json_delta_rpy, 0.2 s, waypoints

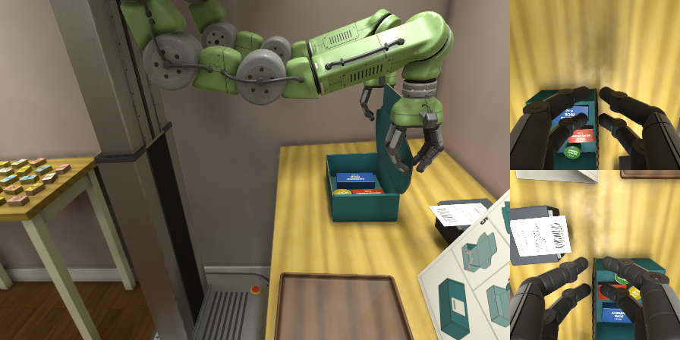R 595 -169 190, 0 -1 -100, -100 -1 0, 14, tips 18 -15 146, 18 15 146, -18 14 146, -18 -13 147. L 599 181 191, 0 1 -100, 100 -6 0, 10, tips 18 12 147, 18 -14 147, -18 -16 147, -18 12 147. Base. Camera 366 -829 521, -15 88 -44, 99 12 -10

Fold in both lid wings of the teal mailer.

{"right": {"position": {"x": 0.3, "y": 0.6, "z": 0.1}, "rotation": {"roll": 0.4, "pitch": -0.2, "yaw": 0.0}, "grip": 0.02, "thumb": {"thumb_x": 0.0, "thumb_y": 6.4, "thumb_z": 0.0}, "index": {"index_x": 0.0, "index_y": -6.2, "index_z": 0.0}, "middle": {"middle_x": 0.0, "middle_y": -7.5, "middle_z": 0.1}, "ring": {"ring_x": 0.0, "ring_y": 9.3, "ring_z": -0.9}}, "left": {"position": {"x": -0.1, "y": 0.0, "z": 0.0}, "grip": 0.00, "thumb": {"thumb_x": 0.0, "thumb_y": -8.1, "thumb_z": 0.0}, "index": {"index_x": 0.0, "index_y": 7.7, "index_z": 0.1}, "middle": {"middle_x": 0.0, "middle_y": 9.3, "middle_z": 0.0}, "ring": {"ring_x": 0.0, "ring_y": -4.7, "ring_z": -0.8}}, "base": {"forward": -0.2, "left": 0.0, "turn_left": 0.0}}
